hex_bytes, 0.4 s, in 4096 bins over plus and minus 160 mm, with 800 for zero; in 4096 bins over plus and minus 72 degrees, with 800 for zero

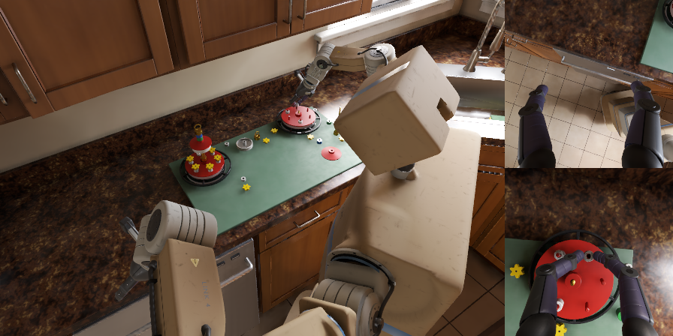R 162 834 1243, -26 88 39, 83 0 55, 13, tips 0 -16 147, 0 14 146. L -241 622 340, -37 88 30, 63 0 77, 126, tips 0 75 146, 0 -74 147. Base. Camera 917, -3 70 71, 100 4 0

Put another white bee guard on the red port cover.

7AF7FD89580A7FF7FDFF4800800800800800800800800800800800800000800800800800800800800800800
